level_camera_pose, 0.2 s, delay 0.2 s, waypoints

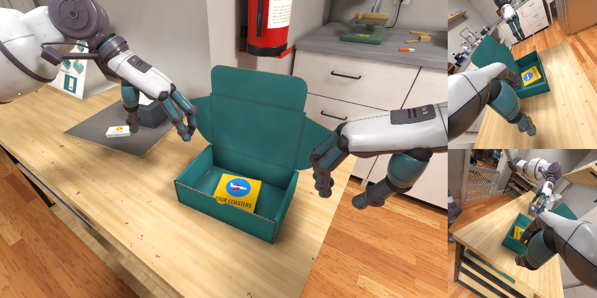R 178 285 246, -13 99 7, -87 -15 47, 30, tips 21 33 153, 30 83 154, 6 83 154. L -157 291 449, 1 100 1, -97 0 23, 114, tips 21 9 153, 30 -125 155, 6 -125 155. Base. Camera 441, -2 62 79, 100 3 0
R545571311487599507413485547030t500500500i500500500m500500500 L461573362501600501403500523114t500500500i500500500m500500500 B500500500

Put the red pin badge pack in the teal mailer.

R545571311487599507413486547029i500501500m500499500 L444572385500600501401500490114i500501500m500499500
